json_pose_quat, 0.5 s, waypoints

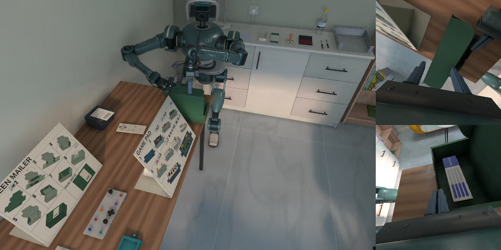R 444 -35 61, -2 77 -64, 100 3 0, 2. L 548 50 223, 15 1 -99, -97 -21 -15, 62. Base. Camera 1690 354 1048, -71 -20 -68, -26 97 -1
{"right": {"position": [0.444, -0.035, 0.061], "rotation": [0.306, -0.631, -0.648, -0.297], "gripper": 0.002}, "left": {"position": [0.548, 0.050, 0.223], "rotation": [0.053, -0.775, 0.627, -0.055], "gripper": 0.062}, "base": [0.000, 0.000, 0.000]}

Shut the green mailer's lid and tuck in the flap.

{"right": {"position": [0.445, -0.036, 0.059], "rotation": [0.309, -0.630, -0.649, -0.294], "gripper": 0.000}, "left": {"position": [0.539, 0.048, 0.183], "rotation": [-0.012, -0.718, 0.696, 0.020], "gripper": 0.046}, "base": [0.000, 0.000, -0.001]}
